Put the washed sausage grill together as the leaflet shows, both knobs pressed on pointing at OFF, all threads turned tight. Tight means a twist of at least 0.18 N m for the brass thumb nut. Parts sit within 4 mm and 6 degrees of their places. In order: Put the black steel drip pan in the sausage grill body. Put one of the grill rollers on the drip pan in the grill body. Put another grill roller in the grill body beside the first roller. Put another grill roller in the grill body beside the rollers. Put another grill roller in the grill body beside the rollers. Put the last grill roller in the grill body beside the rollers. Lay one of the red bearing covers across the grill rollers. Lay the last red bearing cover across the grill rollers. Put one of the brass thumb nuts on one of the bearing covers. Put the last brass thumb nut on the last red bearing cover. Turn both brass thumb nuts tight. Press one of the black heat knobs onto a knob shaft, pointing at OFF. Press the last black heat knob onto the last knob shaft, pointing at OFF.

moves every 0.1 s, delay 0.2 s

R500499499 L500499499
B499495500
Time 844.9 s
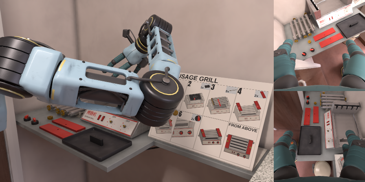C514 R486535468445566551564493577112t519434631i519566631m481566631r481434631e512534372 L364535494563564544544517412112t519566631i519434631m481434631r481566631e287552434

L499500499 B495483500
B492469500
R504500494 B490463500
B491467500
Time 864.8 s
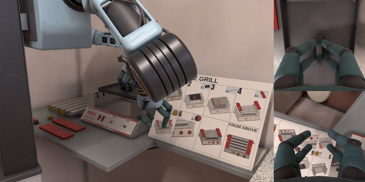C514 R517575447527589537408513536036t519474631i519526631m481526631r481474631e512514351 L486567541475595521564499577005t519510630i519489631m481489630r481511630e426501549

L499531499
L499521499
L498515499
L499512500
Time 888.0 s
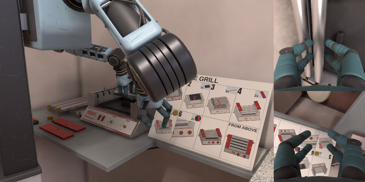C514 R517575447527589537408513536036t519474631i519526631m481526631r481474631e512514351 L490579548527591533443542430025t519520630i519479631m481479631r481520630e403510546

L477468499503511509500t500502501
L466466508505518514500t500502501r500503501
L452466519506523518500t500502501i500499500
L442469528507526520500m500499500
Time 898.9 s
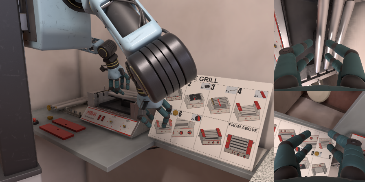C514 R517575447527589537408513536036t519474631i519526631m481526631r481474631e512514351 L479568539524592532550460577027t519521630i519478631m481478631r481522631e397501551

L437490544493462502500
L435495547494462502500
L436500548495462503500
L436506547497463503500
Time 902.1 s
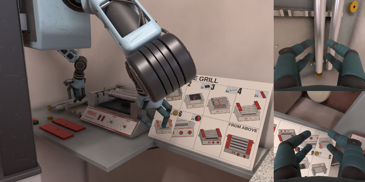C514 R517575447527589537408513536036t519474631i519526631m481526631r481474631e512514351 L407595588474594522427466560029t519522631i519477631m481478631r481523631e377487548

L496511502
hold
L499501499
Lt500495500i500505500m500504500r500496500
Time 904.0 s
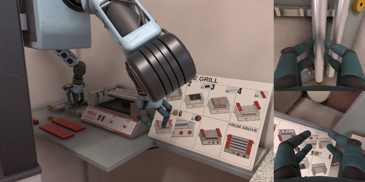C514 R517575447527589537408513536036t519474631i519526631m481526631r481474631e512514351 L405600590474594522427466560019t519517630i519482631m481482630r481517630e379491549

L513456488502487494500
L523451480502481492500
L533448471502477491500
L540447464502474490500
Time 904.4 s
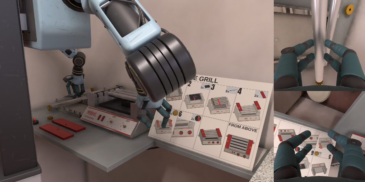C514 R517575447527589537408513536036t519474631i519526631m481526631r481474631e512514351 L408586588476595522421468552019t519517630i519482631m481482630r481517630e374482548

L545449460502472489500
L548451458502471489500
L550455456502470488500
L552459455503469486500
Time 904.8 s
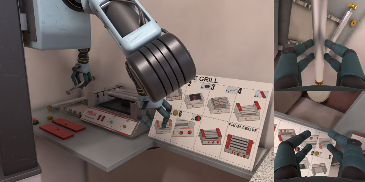C514 R517575447527589537408513536036t519474631i519526631m481526631r481474631e512515351 L422569577481597518406477525019t519517630i519482631m481482630r481517630e371475547

L554467453504467483500
L556476451505465481500
L557488449505465478500
L558498449505467476500
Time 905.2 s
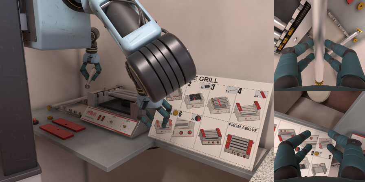C514 R517575447527589537408513536036t519474631i519526631m481526631r481474631e512515351 L439557563491598518401493489019t519517630i519482631m481482630r481517630e373475548

L558509448505469475500e535539507
L557517449504471475500e540545504
L554524451503473476500
L548527455502476477500
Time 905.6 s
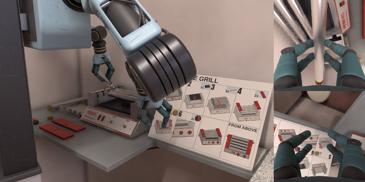C514 R517574447527589537408513536036t519474631i519526631m481526631r481474631e512514351 L460557548508597525413519454019t519517630i519482631m481482630r481517630e381485551

L537526465500480480500t500477489i500537477m500536478
L524522475499485484500
L512515486499490490500
hold
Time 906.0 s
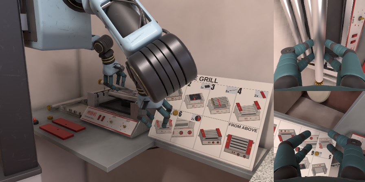C514 R518575447527589537408513536036t519474631i519526631m481526631r481474631e512515351 L476565535523592532436539434019t519517630i519482631m481482630r481517630e394501550

hold
hold
hold
hold
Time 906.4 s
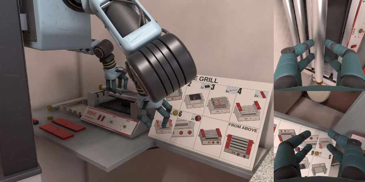C514 R517575447527589537408513536036t519474631i519526631m481526631r481474631e512514351 L478568533527591533443542430019t519517630i519482631m481482630r481517630e396505548

hold
hold
L498500500
hold
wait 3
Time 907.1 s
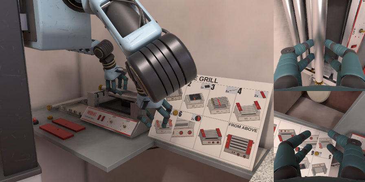C514 R517575447527589537408513536036t519474631i519526631m481526631r481474631e512515351 L478569533527591533443542430019t519517630i519482631m481482630r481517630e396505548

L500509500
L500519500501501501500
L500523500
L500520499
L499516499
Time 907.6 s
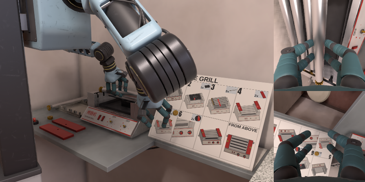C514 R517575447527589537408513536036t519474631i519526631m481526631r481474631e512515351 L478572533526591533442542430019t519517630i519482631m481482630r481517630e396506548

L499513499
L499508499
hold
hold
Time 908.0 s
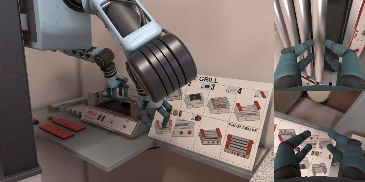C514 R517575447527589537408513536036t519474631i519526631m481526631r481474631e512515351 L478578533526591533442542430019t519517630i519482631m481482630r481517630e397509546

L499500499t500478490
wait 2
Lt500488496i500521491m500520492r500481492
Lt500499500i500499500m500501500r500501500
Lt500502500i500498500m500498500r500502500
Lt500503500i500497500m500497500r500502500
Li500499500
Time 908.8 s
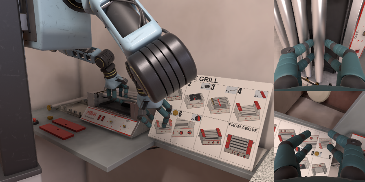C514 R517575447527589537408513536036t519474631i519526631m481526631r481474631e512514351 L478579533526591533442542430020t519518630i519481631m481481631r481518630e397509546

Lr500501500
L497493497
L493481493
L489471491499497500500
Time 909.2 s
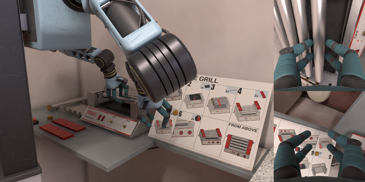C514 R517575447527589537408513536036t519474631i519526631m481526631r481474631e512515351 L478579533526591533442542431026t519520630i519478631m481479631r481520631e397509546

L485468494498491501500t500501500i500499500r500501500
L476470505497483502500m500499500r500502500
L464473520495474502500t500502500e479472509
L452478535494467503500
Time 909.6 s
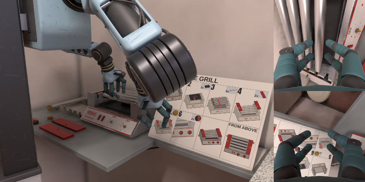C514 R517575447527589537408513536036t519474631i519526631m481526631r481474631e512515351 L475570531524591533446541427026t519521630i519478631m481479631r481521631e395507547

L444483547495464503500
L439489554497463503500t500501501
L438494557498463503500
L438499557500463503500
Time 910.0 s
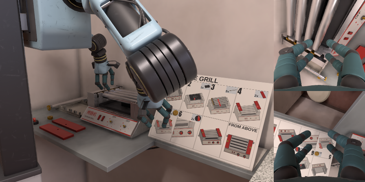C514 R517575447527589537408513536036t519474631i519526631m481526631r481474631e512514351 L459563542510594533474535410029t519523630i519478631m481478631r481522631e386496550

L439504557501463504500
L440511556503463504500
L441519555505464503500
L443528554506466503500
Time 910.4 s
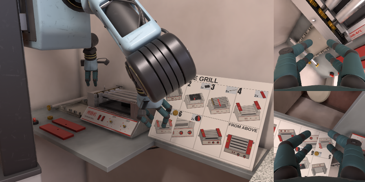C514 R517575447527589537408513536036t519474631i519526631m481526631r481474631e512514351 L437564560492594533512534407029t519523631i519478631m481478631r481522631e374479548

L444535552507468503500
L447541549508469503500
L450545545510471503500
L458544538510474503500
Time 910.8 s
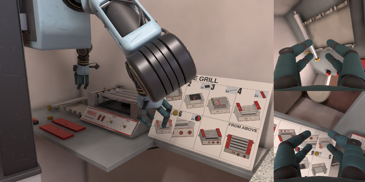C514 R517575447527589537408513536036t519474631i519526631m481526631r481474631e512514351 L418573578476592532546540421029t519523631i519478631m481478631r481522631e372475547

L468538528509479502500
L479527517506485502500
L489515507
hold
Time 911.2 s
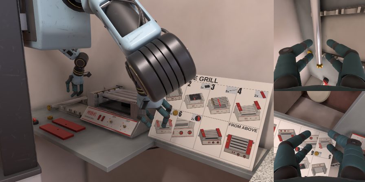C514 R517575447527589537408513536036t519474631i519526631m481526631r481474631e512514351 L404587591464588531565548441029t519523631i519478631m481478631r481522631e375484548

L499502499501500500500
hold
hold
L497510503
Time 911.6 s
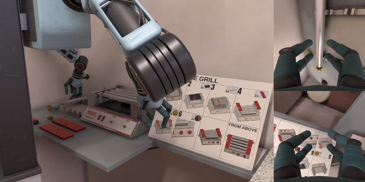C514 R517575447527589537408513536036t519474631i519526631m481526631r481474631e512514351 L402590592461587532567550445029t519523631i519478631m481478631r481522631e376488548

L494519508
L490526510
L490525510
L490522508
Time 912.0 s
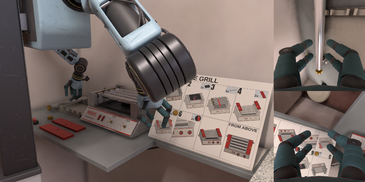C514 R517575447527589537408513536036t519474631i519526631m481526631r481474631e512514351 L401594593461587531567550445029t519523631i519478631m481478631r481522631e377490548

L491517506
L494510503
hold
L499501499
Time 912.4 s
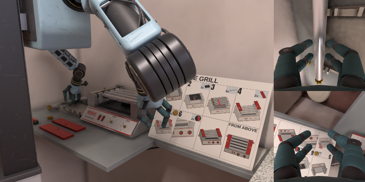C514 R517575447527589537408513536036t519474631i519526631m481526631r481474631e512514351 L397601596461587531567550445029t519523631i519478631m481478631r481522631e379495547

Lt500494500i500505500m500504500r500496500
hold
L500499499t500494500i500505500m500504500
Lt500499500i500500499m500500501r500496501
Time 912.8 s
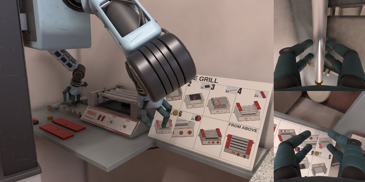C514 R517575447527589537408513536036t519474631i519526631m481526631r481474631e512514351 L397602597462587532567550445025t519521631i519479631m481479631r481521631e380496547

Lt500494498i500507498m500506498r500494499
Lt500484494i500523491m500522492r500480492
Lt500476488i500535481m500535481r500468482
Lt500474486i500539477m500538477r500464478
Li500538477m500537478r500465479
hold
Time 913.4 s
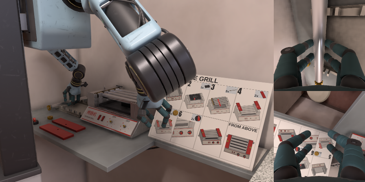C514 R517575447527589537408513536036t519474631i519526631m481526631r481474631e512514351 L397602597462587532567550445019t519517631i519482631m481481631r481517631e380496547

Lt500476488
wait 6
L500484499
L501469498
L503459496499504500500
L507456492498509500500
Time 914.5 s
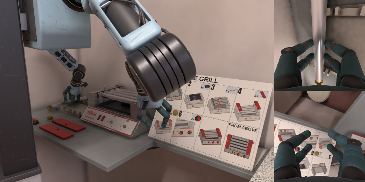C514 R517575447527589537408513536036t519474631i519526631m481526631r481474631e512514351 L397601597461587532567550445018t519516630i519482631m481482631r481517630e379496547

L518451483497515501500
L530446475497520502500
L541444466497523503500
L548445460497524504500
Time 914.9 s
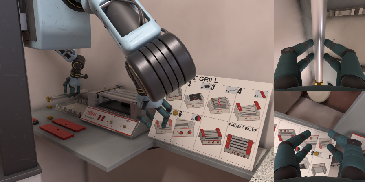C514 R517575447527589537408513536036t519474631i519526631m481526631r481474631e512514351 L400587595464587533562549439018t519516630i519482631m481482631r481517630e374484548

L552449456497525503500
L555454454497526503500
L559461453496527501500
L561468451495528499500
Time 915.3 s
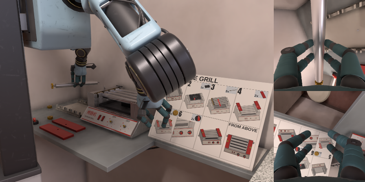C514 R517575447527589537408513536036t519474631i519526631m481526631r481474631e512515352 L415569584471587539542548423018t519516630i519482631m481482631r481517630e372475547

L563477449494530497500
L563486446493532495500
L561495443495534493500e520529505
L557503439497535492500e522531504
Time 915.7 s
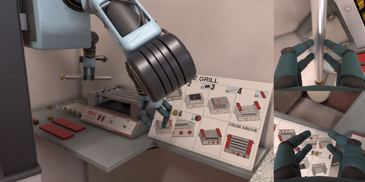C514 R517575447527589537408513536036t519474631i519526631m481526631r481474631e512514352 L435558569485589542516544412018t519516630i519482631m481482631r481517630e374478548

L552510435501536491500
L547515431505536491500
L540519430509535492500
L534521433512533494500
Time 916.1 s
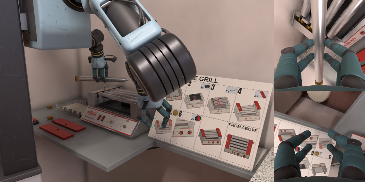C514 R517575447527589537408513536036t519474631i519526631m481526631r481474631e512514351 L456559551508591540483541410018t519516630i519482631m481482631r481517630e381489550

L524521445512528495500
L515519461510522496500t499477489m500537477r500466479
L507513478506514498500
L502507489503507499500
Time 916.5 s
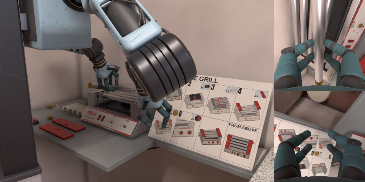C514 R517575447527589537408513536036t519474631i519526631m481526631r481474631e512514351 L469565530530585544456553428018t519516630i519482631m481482631r481517630e390505547

hold
hold
hold
hold
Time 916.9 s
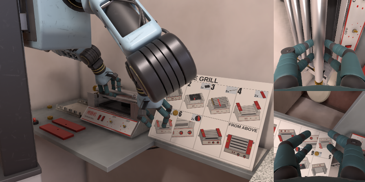C514 R517575447527589537408513536036t519474631i519526631m481526631r481474631e512514351 L471569525536582545448558437018t518516630i519482631m481482631r481516630e391509545

hold
L499499500
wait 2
L498510501
L497520502
L497524502
L498521501
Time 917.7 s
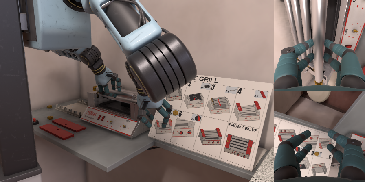C514 R517575447527589537408513536036t519474631i519526631m481526631r481474631e512514351 L471569525536582545448558437018t518516630i519482631m481482631r481516630e391509545

L499516499e502503499
L499513499
L499508499
hold
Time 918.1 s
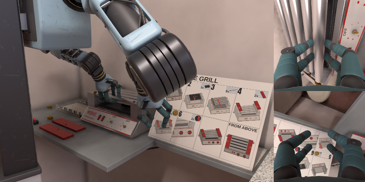C514 R517575447527589537408513536036t519474631i519526631m481526631r481474631e512514351 L471577526536582545448558437018t518516630i519482631m481482631r481516630e391511543

hold
hold
L499500499t500482493i500530485m500530484r500473486
Lt500494498i500511496m500511496r500490496
Lt500501500i500499500m500499500r500501500
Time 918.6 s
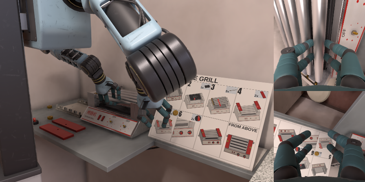C514 R517575447527589537408513536036t519474631i519526631m481526631r481474631e512514351 L471579526537582545448558437019t518517631i519481631m481481631r481517630e391511543

Lt500503500i500497500m500497500r500503500
Lt500503500i500497500m500497500r500503500
hold
hold
hold
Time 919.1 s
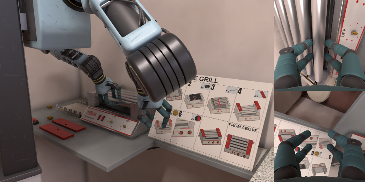C514 R517575447527589537408513536036t519474631i519526631m481526631r481474631e512514351 L471579525536582545448558437026t518520631i519478631m481478631r481520630e391511543

L498497498t500506500i500495500m500495500r500506500
L493487493t500516500i500486500m500486500r500516501
L487476487499500501500i500486500
L476472485497500505500t500511500r500512500
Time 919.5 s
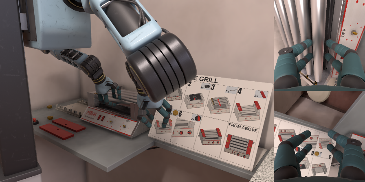C514 R517575447527589537408513536036t519474631i519526631m481526631r481474631e512514351 L471579525536582545448558437031t518523631i519475631m481475631r481523630e391511543

L466476486495499510500m500495500r500506500
L450492491493498518500
L437509495491496523500
L427523497488496524500
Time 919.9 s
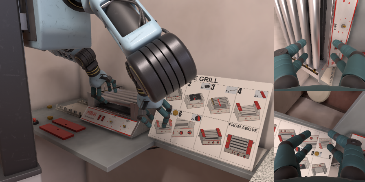C514 R517575447527589537408513536036t519474631i519526631m481526631r481474631e512514351 L463571520531586541445552434057t518537631i519464631m481464631r481536631e388508544

L422529497485495521500
L423533498479497516500
L428536499475498511500
L444535500476499506500
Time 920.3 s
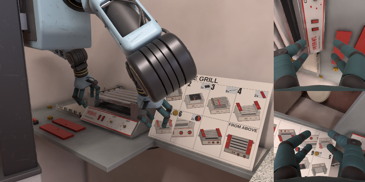C514 R517575447527589537408513536036t519474631i519526631m481526631r481474631e512514351 L439578518507596528438527426057t518537631i519463631m481463631r481537631e380500545

L462532501480500503500
L480521501
L491511501494500501500
hold
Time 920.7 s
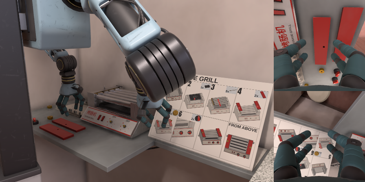C514 R517574447527589537408513536036t519474631i519526631m481526631r481474631e512514351 L422590517501600504437503422058t518537631i519463631m481463631r481537631e372486546

hold
L500500499
hold
L500506499
L500518500
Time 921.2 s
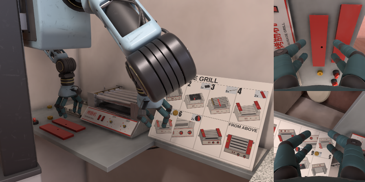C514 R517575447527589537408513536036t519474631i519526631m481526631r481474631e512514351 L420591517500600500437500422058t518537631i519463631m481463631r481537631e372485546

L500529501
L500534500
L499531500
L499525499
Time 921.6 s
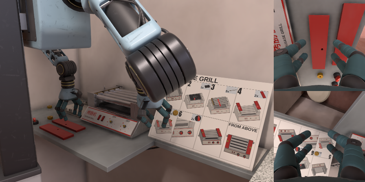C514 R517575447527589537408513536036t519474631i519526631m481526631r481474631e512514351 L421596517500600500437500422058t518537631i519463631m481463631r481537631e373489545

L500517499
L500510499
L500505499
hold
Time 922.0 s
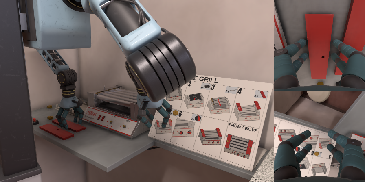C514 R517575447527589537408513536036t519474631i519526631m481526631r481474631e512514351 L421605518500600500437500422058t518537631i519463631m481463631r481537631e374496544

hold
Lt500495500i500505500m500505500r500495500
hold
Lt500495500
Lt500495500i500505500m500505500r500495500
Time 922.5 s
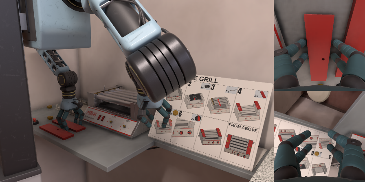C514 R517575447527589537408513536036t519474631i519526631m481526631r481474631e512514352 L421606517500600500437500422057t518536631i519463631m481463631r481537631e375497544

Lt500495500i500505500m500505500r500495500
Lt500501500i500501500m500501500r500495500
Lt500501500r500495500
Lt500496499i500507499m500507499r500494499
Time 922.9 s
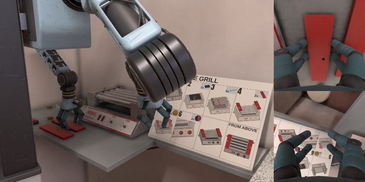C514 R517575447527589537408513536036t519474631i519526631m481526631r481474631e512514352 L421606517500600500437500422049t518532631i519467631m481467631r481533631e375496544

Lt500487497i500519496m500519496r500483496
Lt500480495i500529491m500529491r500472492
Lt500479494i500531490m500531490r500470490
Lt500480495
Lr500471491
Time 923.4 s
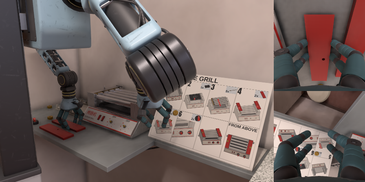C514 R517575447527589537408513536036t519474631i519526631m481526631r481474631e512514352 L421606517500600500437500422046t518531630i519468631m481469631r481531631e375497544

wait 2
L499490500
L499479500500502500500
L501467502501507502500
L505460505503514504500
